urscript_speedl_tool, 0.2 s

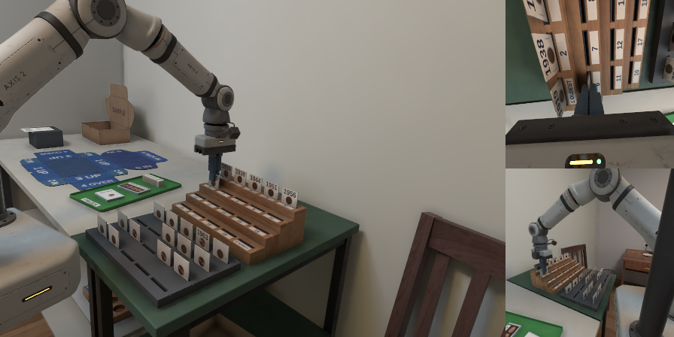R -88 313 957, 0 100 0, -74 0 -67, 1. Base. Camera 1238, 2 28 96, 100 -8 0

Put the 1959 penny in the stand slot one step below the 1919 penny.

speedl(in_tool([-0.001, 0.001, 0.007, 0.00, 0.00, 0.00]), a=5)
rq_move(247)
set_base([0.000, 0.000, 0.00])
